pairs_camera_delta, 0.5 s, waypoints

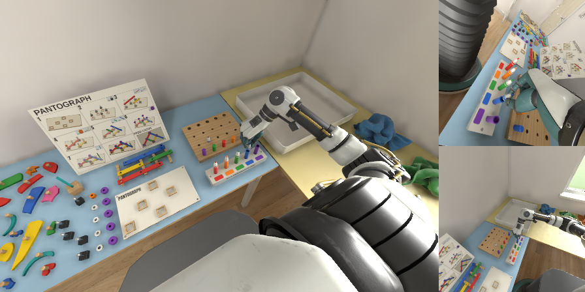R 120 -5 697, -1 57 82, -92 31 -23, 1, tips 15 35 124, 16 58 126, 7 45 62, -10 42 56, -22 41 51. Base. Head -29 54. Camera 702, 1 -57 -82

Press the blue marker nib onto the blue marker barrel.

position x=-1 y=+0 z=+1 rotation rx=+0.0 ry=+0.1 rz=+0.1 grip=-1 thumb thumb_x=+1 thumb_y=+11 thumb_z=-3 index index_x=+2 index_y=-12 index_z=-4 middle middle_x=+0 middle_y=+0 middle_z=+1 ring ring_x=+0 ring_y=+0 ring_z=+0 little little_x=+0 little_y=+0 little_z=+0 | base forward=+0 left=+0 turn_left=+0.0 | head pan=+0.0 tilt=-0.1
